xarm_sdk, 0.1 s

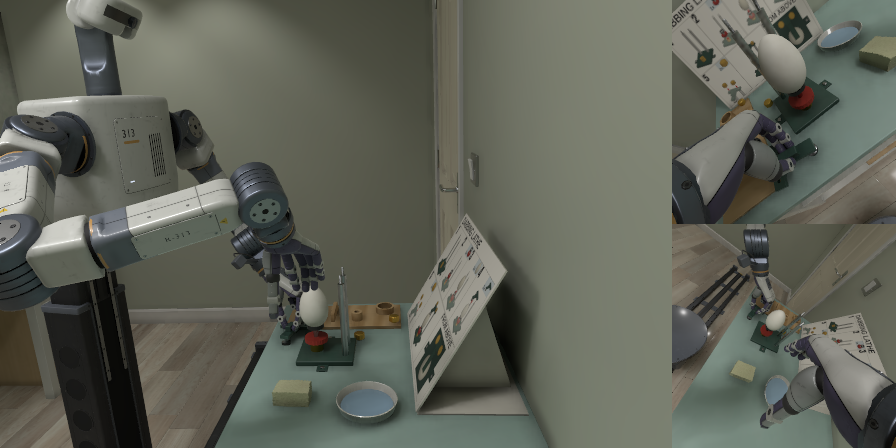R 532 -203 1032, 0 0 -100, -2 100 0, 96, tips 15 -12 123, 21 106 124, 4 106 125, -13 107 122, -28 104 102. L 402 90 836, 0 -11 -99, -100 -4 0, 11, tips 15 -32 125, 24 -58 126, 6 -59 126, -10 -40 66, -21 -39 60. Base. Camera 853 -913 1340, -30 93 -24, 95 29 -6
right.set_servo_cartesian([531.7, -203.4, 1031.8, -179.8, -0.2, -179.0])
right.set_gripper_position(850)
right.move_thumb(15.0, -12.1, 123.1)
right.move_index(21.1, 105.7, 124.2)
right.move_middle(4.0, 106.3, 125.3)
right.move_ring(-12.5, 106.7, 121.6)
right.move_little(-28.1, 104.4, 102.2)
left.set_servo_cartesian([401.9, 90.5, 836.0, 179.8, -6.3, -87.8])
left.set_gripper_position(101)
left.move_thumb(15.2, -32.0, 125.0)
left.move_index(24.1, -57.9, 126.0)
left.move_middle(5.9, -58.8, 125.9)
left.move_ring(-10.0, -39.8, 66.3)
left.move_little(-21.1, -38.7, 59.9)
base.move(0.0, 0.0, 0.0)

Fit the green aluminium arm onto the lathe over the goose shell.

right.set_servo_cartesian([532.0, -203.3, 1031.6, -179.8, -0.2, -179.0])
right.move_thumb(14.9, -12.0, 123.1)
right.move_ring(-12.6, 106.7, 121.6)
left.set_servo_cartesian([401.9, 90.5, 835.6, 179.8, -6.3, -87.8])
left.set_gripper_position(0)
left.move_thumb(16.2, -44.5, 120.4)
left.move_index(23.1, -53.0, 123.5)
left.move_middle(5.8, -54.4, 122.9)
left.move_ring(-10.0, -39.8, 63.3)
left.move_little(-20.6, -38.7, 57.4)
base.move(0.0, 0.2, 0.0)
